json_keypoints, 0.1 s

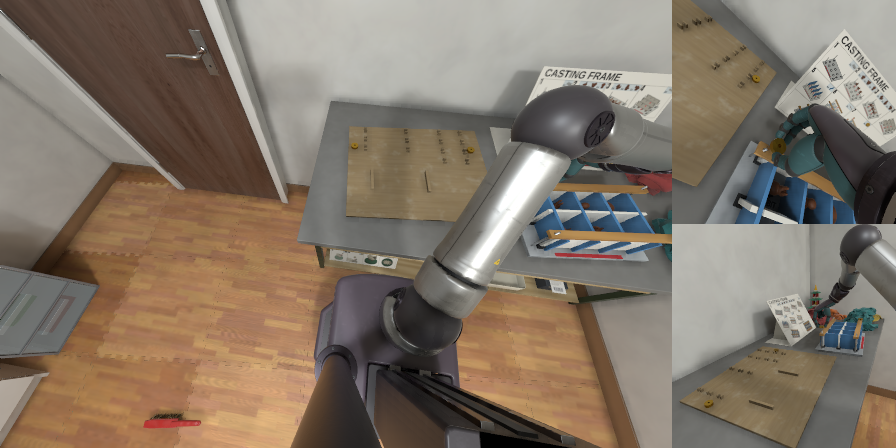R 510 -398 144, -1 0 -100, 99 10 -1, 19, tips 16 28 124, 24 64 125, 6 61 126, -10 43 56, -22 42 51. Base. Camera 4 161 671, 44 6 -90, 14 -99 0
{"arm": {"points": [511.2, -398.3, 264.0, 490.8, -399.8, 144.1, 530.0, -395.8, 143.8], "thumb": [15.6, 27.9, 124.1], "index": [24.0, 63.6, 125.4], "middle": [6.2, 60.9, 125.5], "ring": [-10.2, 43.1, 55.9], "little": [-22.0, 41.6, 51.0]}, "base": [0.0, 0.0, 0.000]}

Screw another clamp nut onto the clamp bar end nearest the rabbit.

{"arm": {"points": [508.7, -396.3, 261.1, 495.9, -397.1, 141.2, 520.0, -394.6, 141.1], "thumb": [16.8, 39.9, 121.1], "index": [23.0, 58.8, 123.9], "middle": [6.4, 55.0, 123.2], "ring": [-10.8, 42.7, 55.5], "little": [-21.5, 41.6, 50.9]}, "base": [0.0, 0.1, 0.000]}
